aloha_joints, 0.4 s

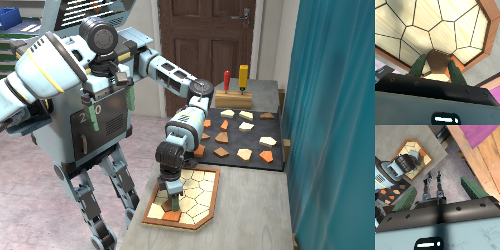R joints 130 35 -77 97 -63 113 -109, 399 -167 447, 0 0 -100, 0 -100 0, 110. L joints 90 7 -95 82 77 -82 133, 448 -22 42, 0 0 -100, 84 -54 0, 55. Torso joints 492. Base. Camera 998 -584 877, -54 64 -55, 78 63 -3
[1.562, 0.130, -1.653, 1.435, 1.347, -1.428, 2.327, 0.50, 2.274, 0.612, -1.350, 1.699, -1.094, 1.975, -1.910, 1.00, 0.492, 0.000, 0.000, 0.000]

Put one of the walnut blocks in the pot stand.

[1.562, 0.129, -1.653, 1.431, 1.346, -1.428, 2.325, 0.59, 2.273, 0.612, -1.350, 1.699, -1.094, 1.975, -1.910, 1.00, 0.492, 0.000, 0.000, 0.000]
